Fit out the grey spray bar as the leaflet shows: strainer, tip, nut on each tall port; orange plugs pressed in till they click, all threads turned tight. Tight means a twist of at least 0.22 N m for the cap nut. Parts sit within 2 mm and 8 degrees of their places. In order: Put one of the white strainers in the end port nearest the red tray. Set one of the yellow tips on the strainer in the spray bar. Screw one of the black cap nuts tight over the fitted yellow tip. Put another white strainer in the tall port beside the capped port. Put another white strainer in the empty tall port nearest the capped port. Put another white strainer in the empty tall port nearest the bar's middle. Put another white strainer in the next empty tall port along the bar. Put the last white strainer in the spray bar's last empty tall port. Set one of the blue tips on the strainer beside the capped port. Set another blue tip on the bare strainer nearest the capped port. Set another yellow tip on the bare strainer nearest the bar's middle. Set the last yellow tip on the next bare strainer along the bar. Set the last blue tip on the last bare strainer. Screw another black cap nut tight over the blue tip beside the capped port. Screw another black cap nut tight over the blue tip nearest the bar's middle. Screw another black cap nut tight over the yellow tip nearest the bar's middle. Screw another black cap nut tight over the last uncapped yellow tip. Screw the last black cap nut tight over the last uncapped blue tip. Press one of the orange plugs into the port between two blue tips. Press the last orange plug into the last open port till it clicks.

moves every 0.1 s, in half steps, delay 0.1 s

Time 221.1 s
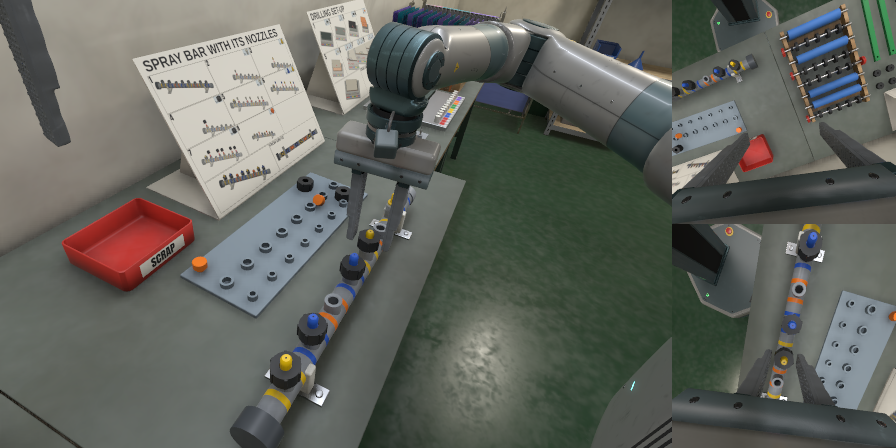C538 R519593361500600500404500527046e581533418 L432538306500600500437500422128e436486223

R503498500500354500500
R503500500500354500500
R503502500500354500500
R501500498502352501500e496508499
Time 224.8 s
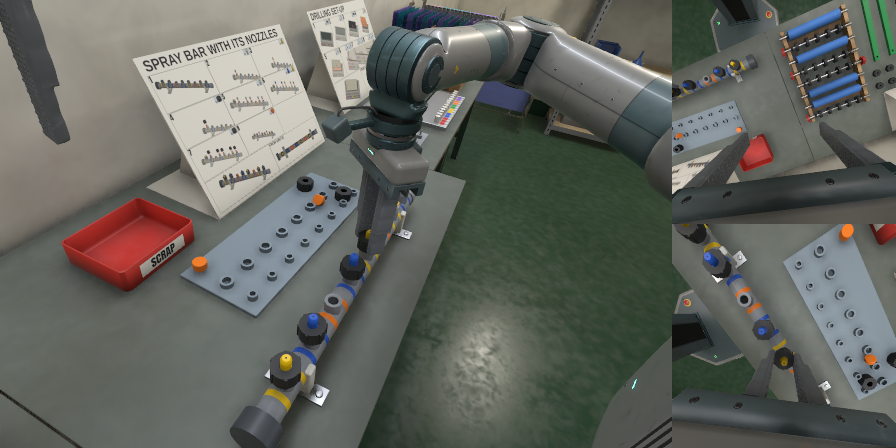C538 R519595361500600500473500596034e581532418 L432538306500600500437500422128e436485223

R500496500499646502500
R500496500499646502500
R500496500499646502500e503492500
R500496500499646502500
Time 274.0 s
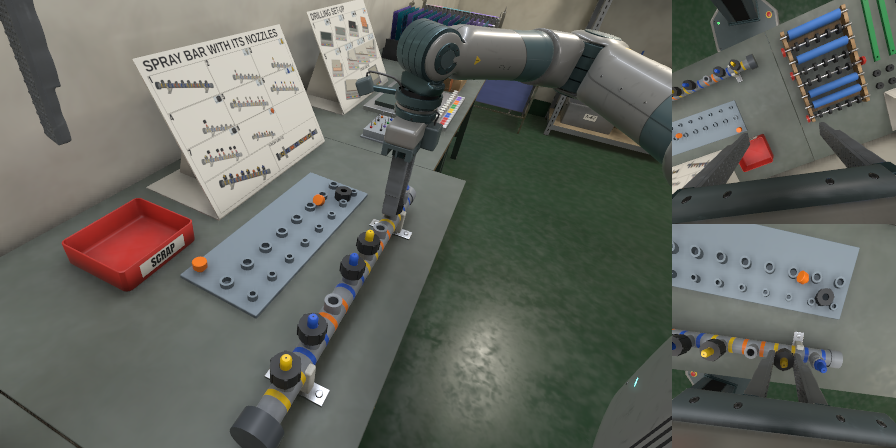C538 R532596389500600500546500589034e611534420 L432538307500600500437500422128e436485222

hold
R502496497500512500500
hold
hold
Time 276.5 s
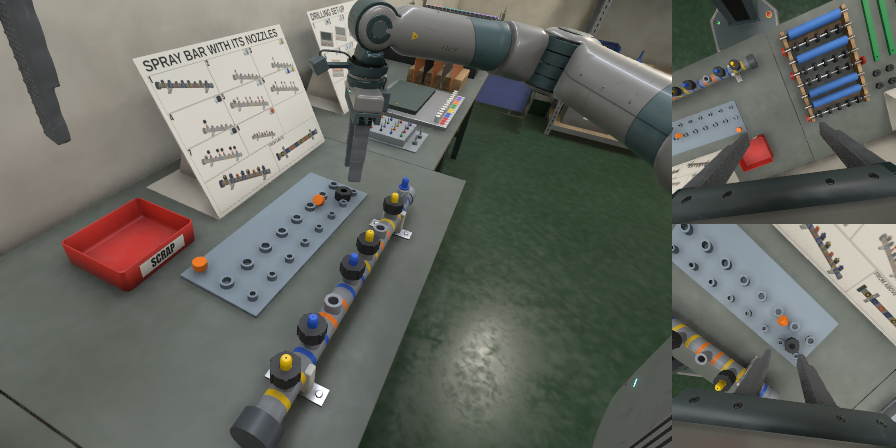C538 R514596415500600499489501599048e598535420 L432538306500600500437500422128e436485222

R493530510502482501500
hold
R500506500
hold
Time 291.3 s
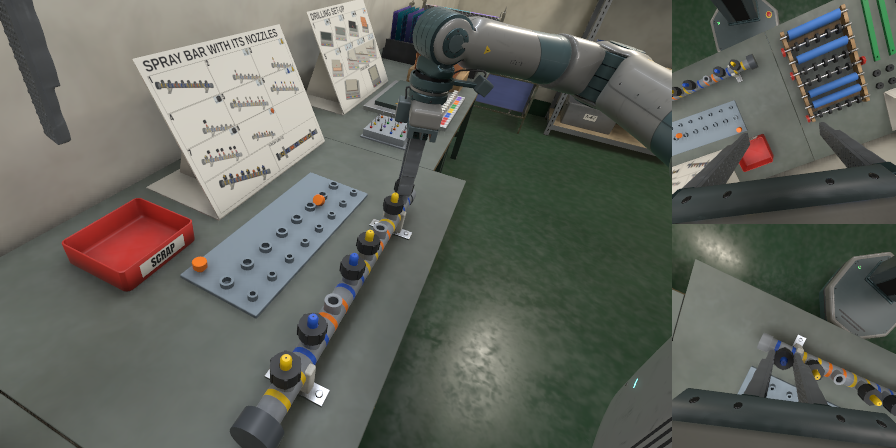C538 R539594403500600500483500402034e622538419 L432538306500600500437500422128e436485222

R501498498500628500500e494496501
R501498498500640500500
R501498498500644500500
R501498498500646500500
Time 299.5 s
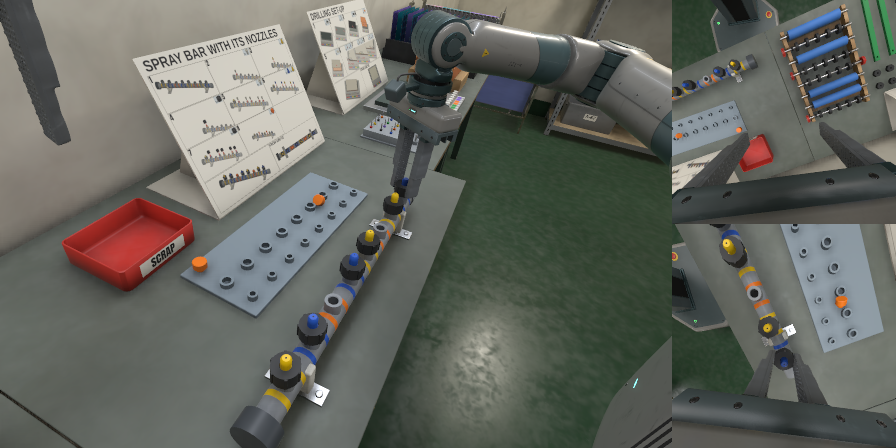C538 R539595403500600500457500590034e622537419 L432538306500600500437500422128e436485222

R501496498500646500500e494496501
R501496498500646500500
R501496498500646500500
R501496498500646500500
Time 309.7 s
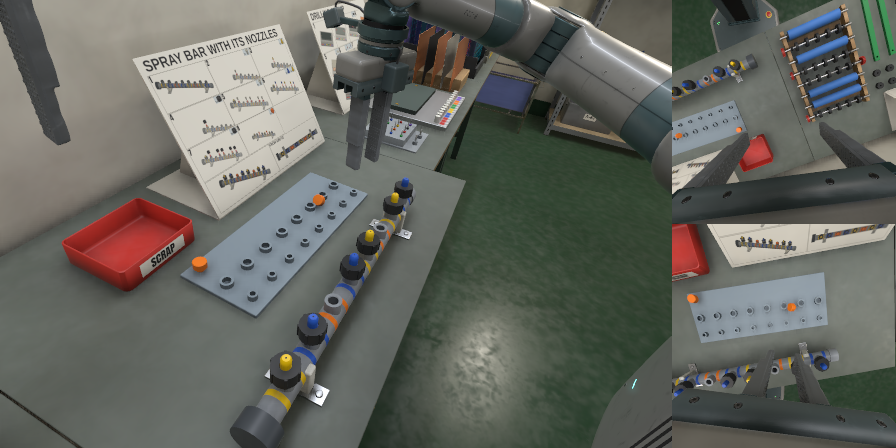C538 R513576389501600499571500570037e593528419 L432538306500600500437500422128e436485223

R377502431
R375508433
R377514431
R378522432
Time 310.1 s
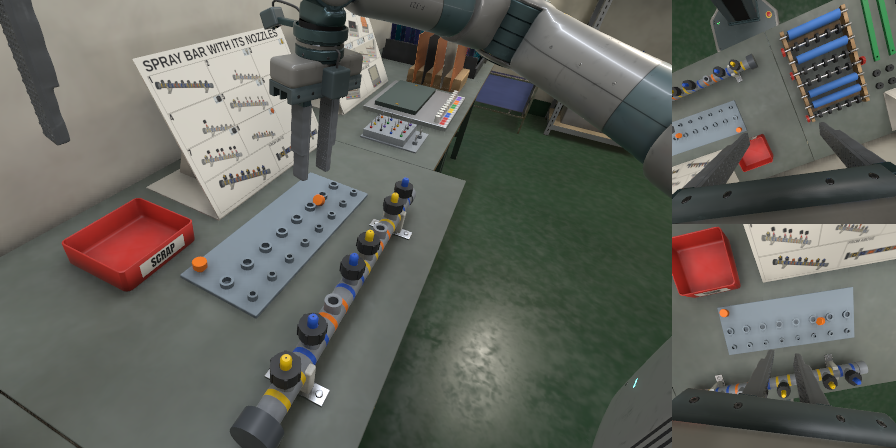C538 R492576378501600499571500570037e571523414 L432538306500600500437500422128e436485222

R380530433
R383542436
R386552438
R395562443
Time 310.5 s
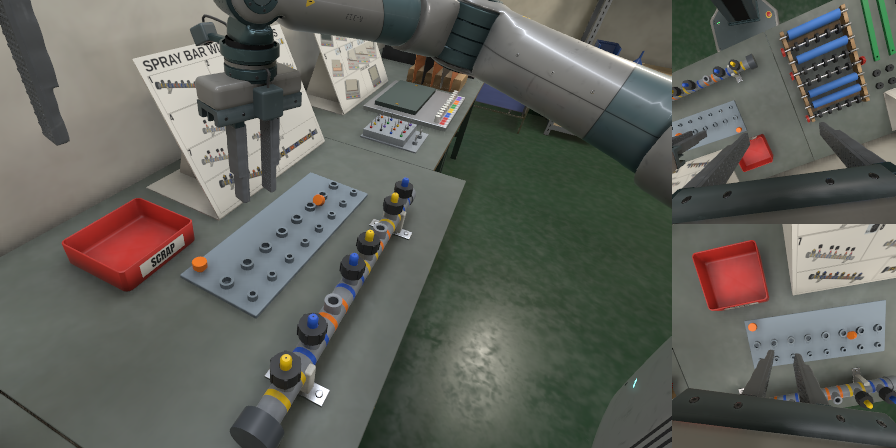C538 R472582367501600499571500570037e550524404 L432538306500600500437500422128e436485222

R408570450
R426572461
R446572472
R468562483
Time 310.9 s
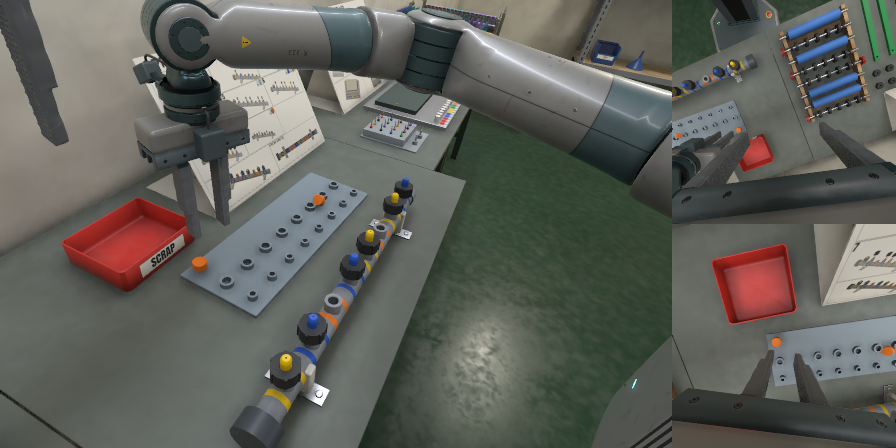C538 R457593359501600499571500570037e535530394 L431538306500600500437500422128e436484222

R483552489
R492534497
hold
hold
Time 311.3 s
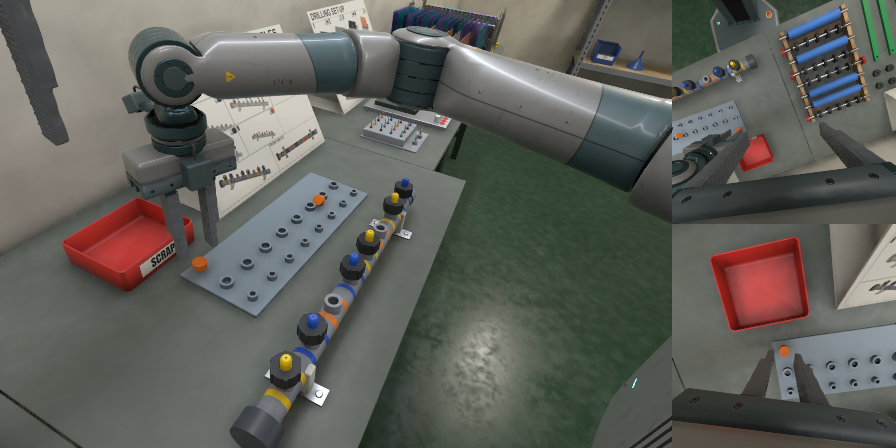C538 R453601357500600500571500570037e532535391 L432538306500600500437500422128e436484222

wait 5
R504498501
hold
hold
hold
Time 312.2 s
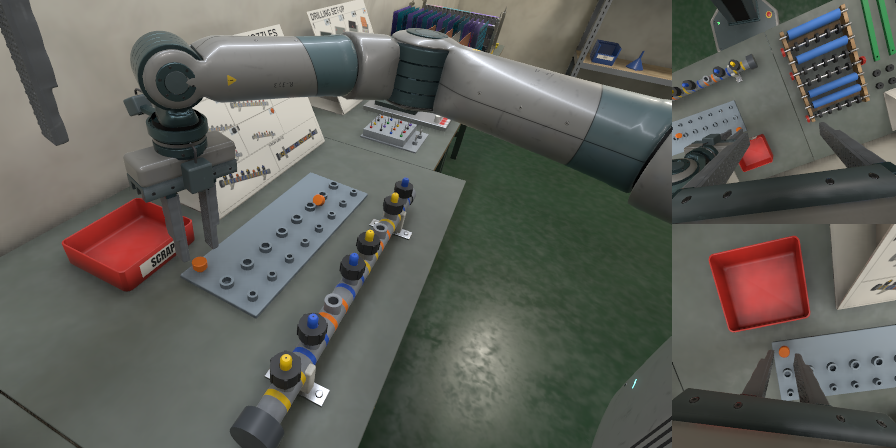C538 R453602357500600500571500570037e532536391 L432538306500600500437500422128e436485222

R502508501
R500516503
R500524503
R500524503
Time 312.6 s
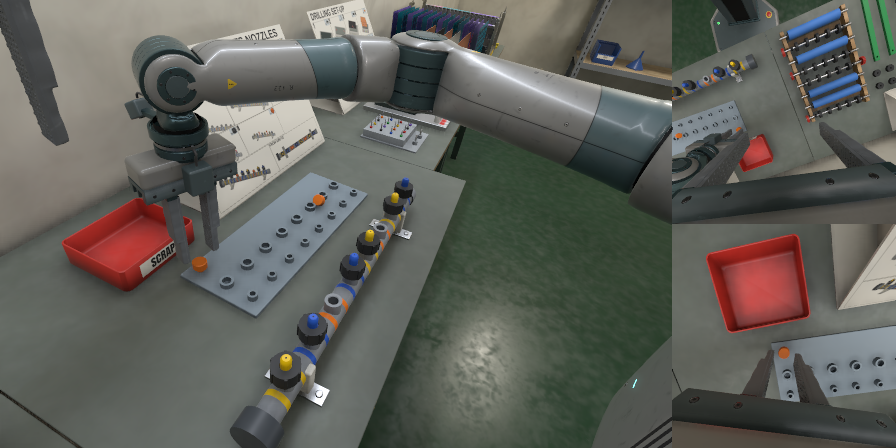C538 R453604357500600500571500570037e532537391 L432538306500600500437500422128e436485222

R502522501
R503520500
R503518500
R503516500
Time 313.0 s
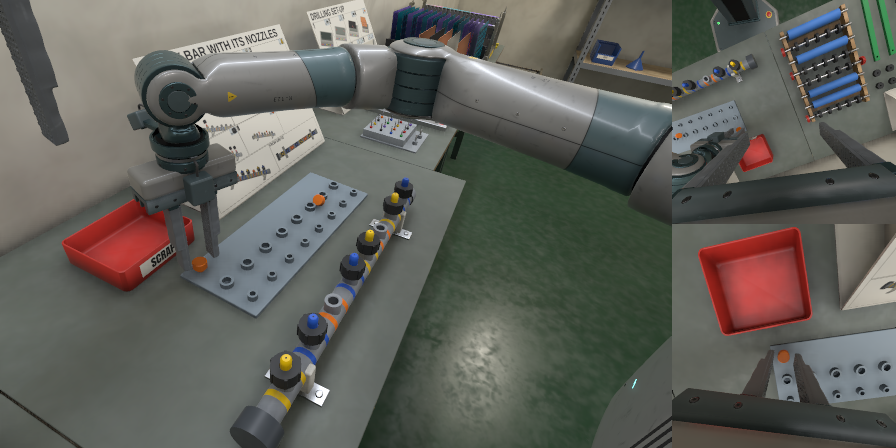C538 R453608358500600500571500570037e532539391 L432538306500600500437500422128e436485222

R503512500
R503508500
hold
hold
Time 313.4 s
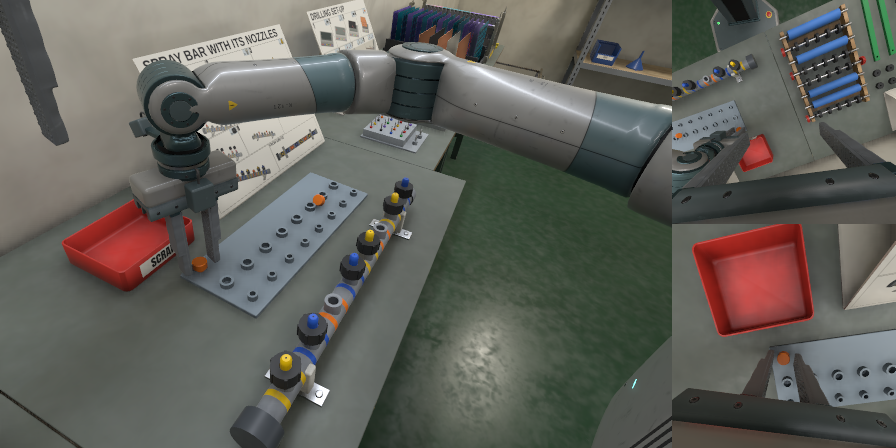C538 R453610358500600500571500570037e532540391 L432538306500600500437500422128e436485222

R503498500502500501464
hold
hold
R502498501
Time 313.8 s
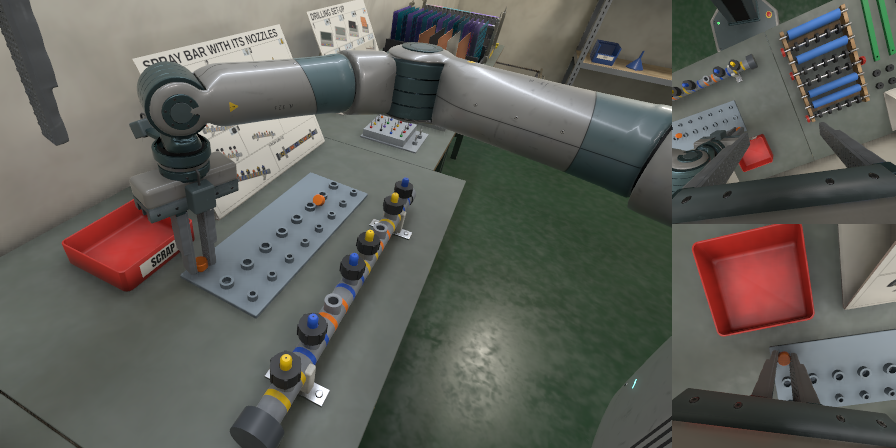C538 R453610358500600500571500570022e532540391 L432538306500600500437500422128e436485222

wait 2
R503486500
R503472500
R503452500
R507436498
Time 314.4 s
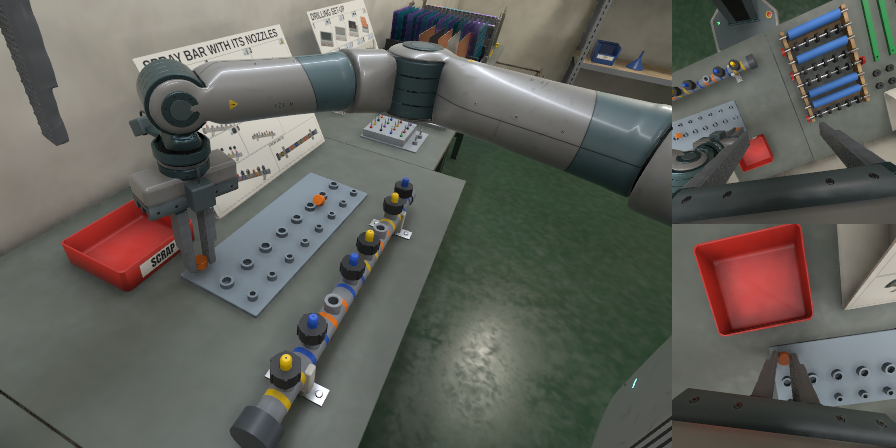C538 R453609358500600500571500570022e532540391 L432538306500600500437500422128e436485222

R522422491
R540414480
R565412471
R583414460
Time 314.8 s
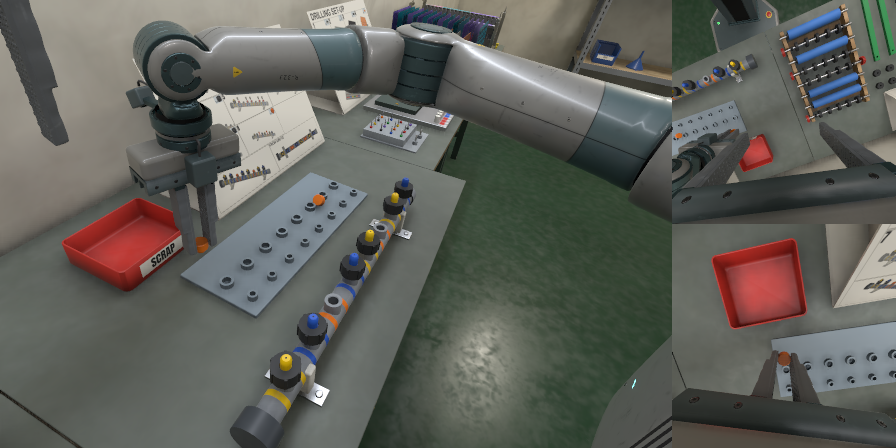C538 R456597357499600501571500570022e533533392 L431538306500600500437500422128e436485222

R598422457
R605430452e541460529
R612442449e542460527
R616450447
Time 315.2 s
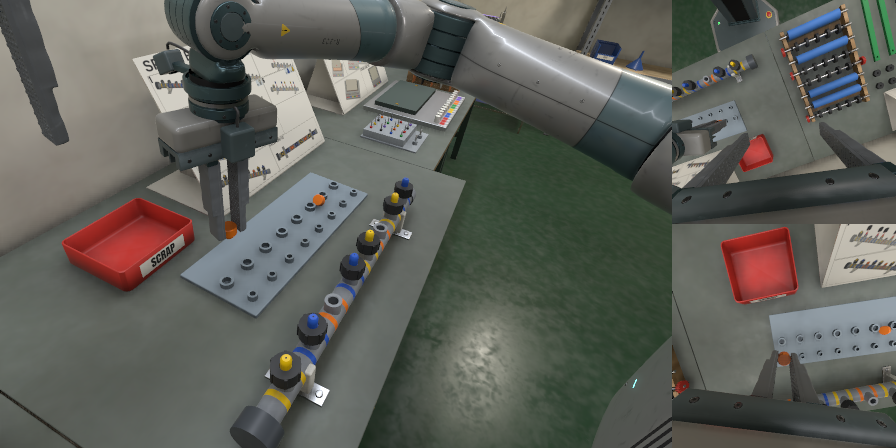C538 R470584350498600501571501570022e540526397 L432538306500600500437500422128e436485222

R620464445
R620476445498500496500
R616498447
R605514452
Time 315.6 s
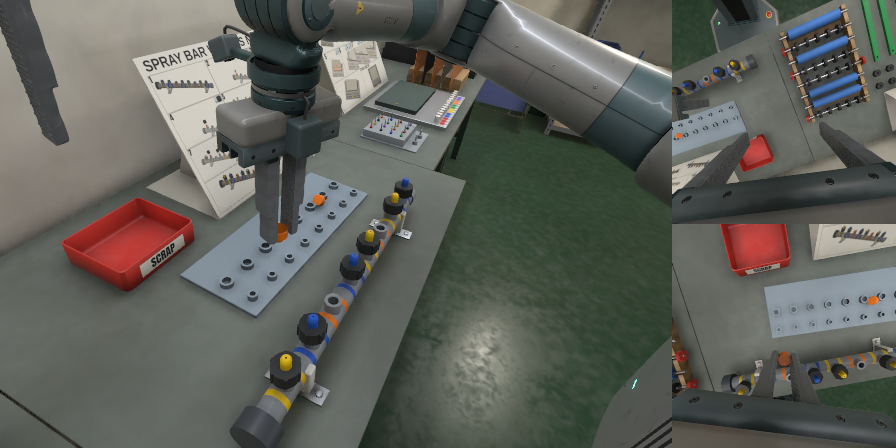C538 R488577341499600501571500570022e547520402 L432538306500600500437500422128e436485222

R585530461
R563540470
R543542480
R525536487
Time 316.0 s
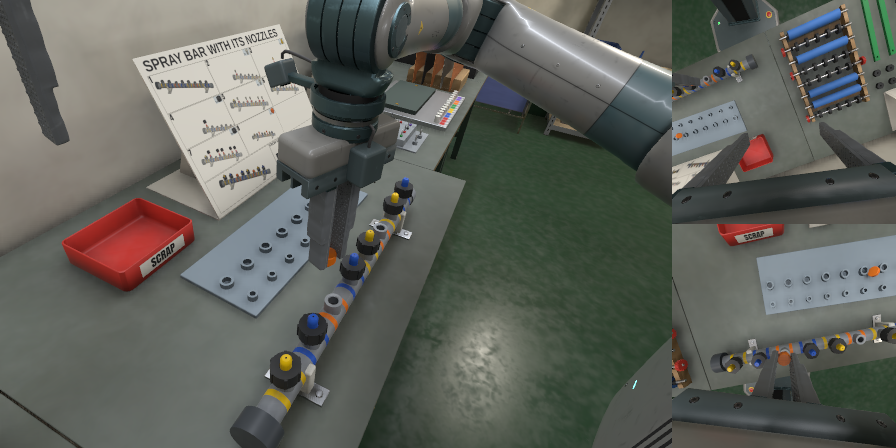C538 R503581334500600500571500570022e550521404 L432538306500600500437500422128e436485222

R512522494
hold
hold
hold
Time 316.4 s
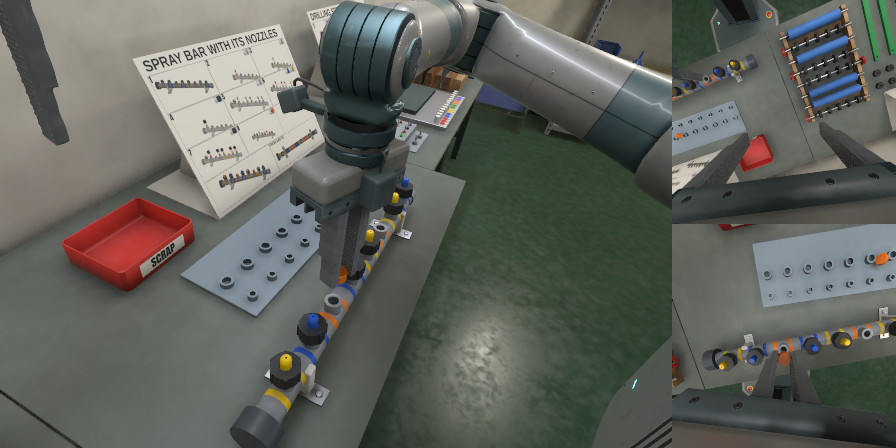C538 R506586333500600500571500570022e550525404 L432538306500600500437500422128e436485222

hold
R503514500
R501528498
R501538498
R500536500
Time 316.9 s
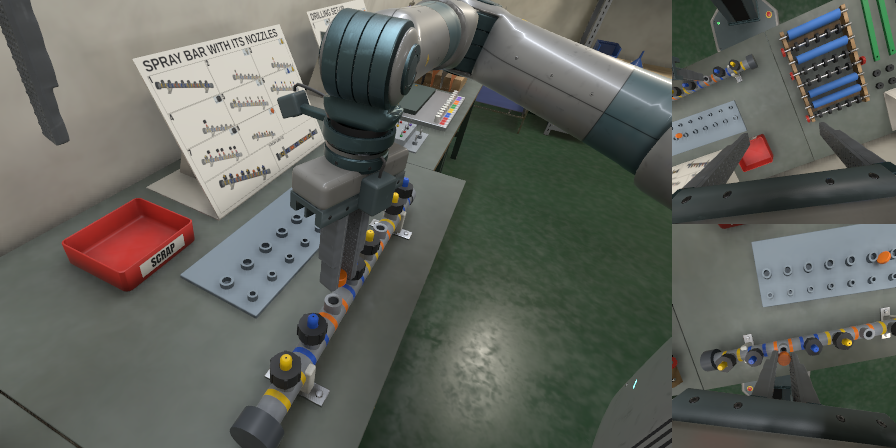C538 R506588333501600500571500570022e550526404 L432538306500600500437500422128e436485222

R502530501
R503526500
R503520500
R501516498
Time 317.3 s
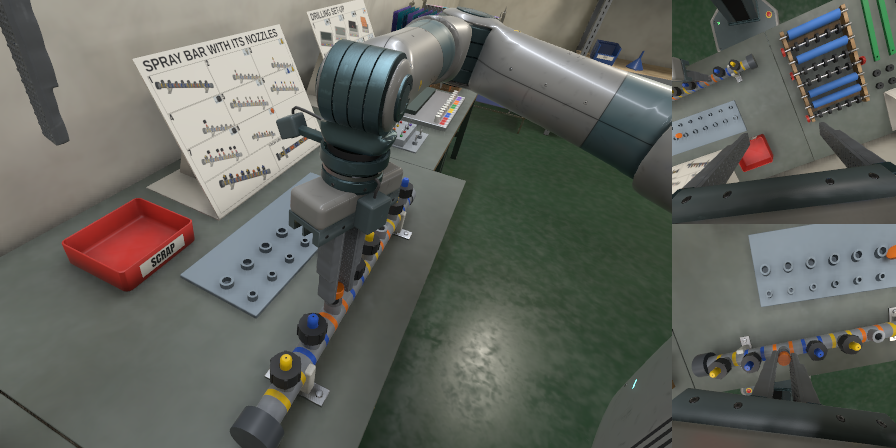C538 R506594333500600500571500570022e550530405 L432538306500600500437500422128e436485222

R500512500
R501510498
R503508500
hold
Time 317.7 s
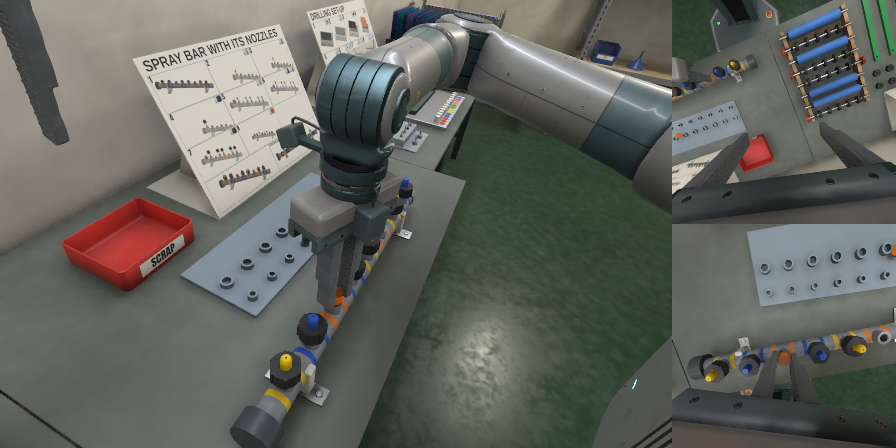C538 R506596333500600500571500570022e550532405 L432538306500600500437500422128e436485222

hold
R503506500
R503512500
R503516500
R503522500
R503524500
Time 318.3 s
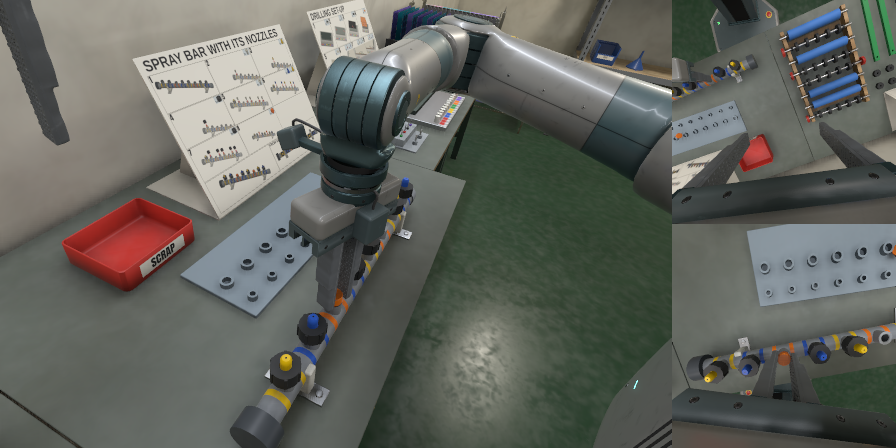C538 R506596333500600500571500570022e550532405 L432538306500600500437500422128e436485222

hold
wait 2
R503514500
R503506500
R503498500
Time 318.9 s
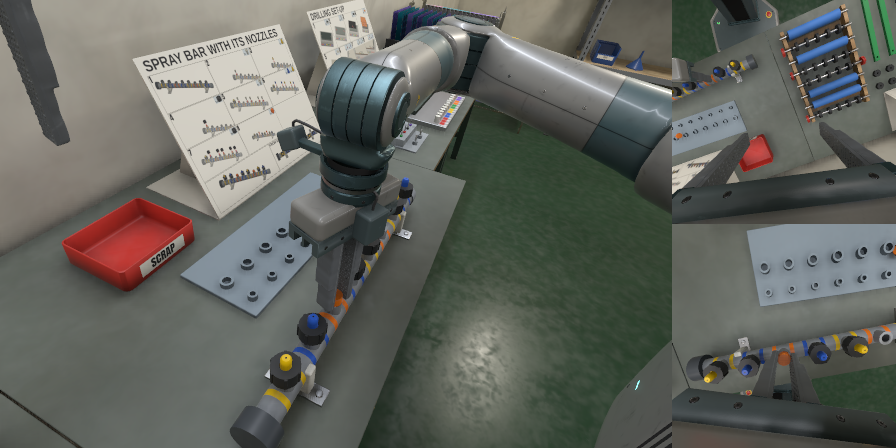C538 R506597333500600500571500570022e550533405 L432538306500600500437500422128e436485223

R503494500
R503492500
hold
hold
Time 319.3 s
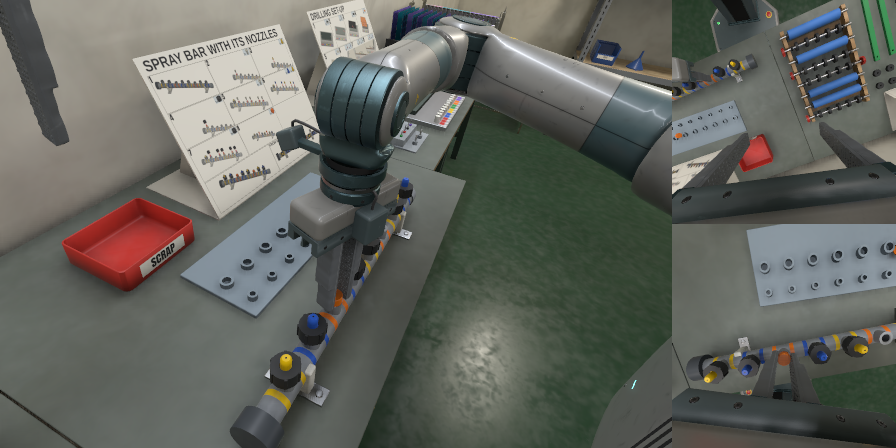C538 R506597333500600500571500570022e550533405 L431538306500600500437500422128e436485223

hold
R503492500500500500513
hold
hold
hold
